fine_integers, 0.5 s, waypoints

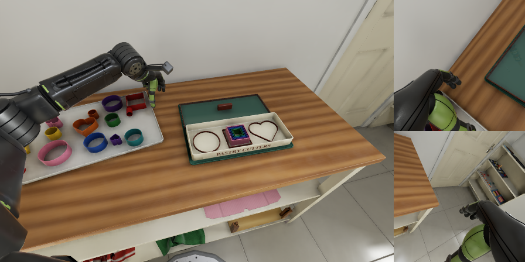R 329 -483 270, 1 0 -100, 87 -49 1, 96, tips 15 -12 123, 21 106 124, 4 106 125, -13 107 122, -28 104 102. L 622 257 89, -1 -1 -100, -100 -1 1, 84, tips 15 3 124, 24 -96 125, 6 -96 125, -10 -40 66, -21 -39 60. Base. Head 10 48. Camera 99 13 516, 66 12 -75, 17 -98 0
32947,-48335,27044,27044,15908,113,9600,1495,-1204,12306,2110,10565,12424,395,10633,12532,-1254,10669,12163,-2815,10436,10223,62234,25662,8853,22254,-22042,19,8433,1487,305,12413,2369,-9629,12544,622,-9627,12521,-994,-3976,6562,-2141,-3915,5960,0,0,0,1735,8422

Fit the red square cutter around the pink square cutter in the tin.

32958,-48298,27044,27035,15905,117,9600,1492,-1200,12307,2112,10562,12425,393,10631,12533,-1256,10666,12164,-2816,10434,10224,65399,37561,8054,26752,-16468,49,8425,1492,303,12417,2366,-9648,12541,616,-9630,12515,-992,-3942,6502,-2087,-3917,5907,2,0,-1,1735,8422
